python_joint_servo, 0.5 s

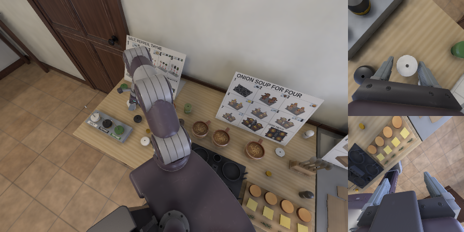R joints 38 -11 16 132 -1 44 -38, 239 -332 1174, 0 -1 -100, 0 -100 1, 94. L joints 79 51 32 73 -60 27 -55, 66 657 903, -35 23 -91, 53 85 1, 65. Torso joints 831. Base. Head 55 60. Camera -22 56 1690, 29 41 -87, 82 -57 0
right.servo_j([0.671, -0.201, 0.271, 2.296, -0.010, 0.769, -0.664])
right.gripper.move(0.094)
left.servo_j([1.370, 0.882, 0.564, 1.282, -1.054, 0.468, -0.961])
left.gripper.move(0.065)
torso.move(0.831)
base.move(0.000, 0.000, 0.000)
head.move(0.961, 1.047)

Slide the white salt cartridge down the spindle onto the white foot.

left.servo_j([1.372, 0.850, 0.546, 1.316, -1.024, 0.477, -0.996])
left.gripper.move(0.033)
base.move(0.000, 0.000, -0.001)
head.move(0.959, 1.046)
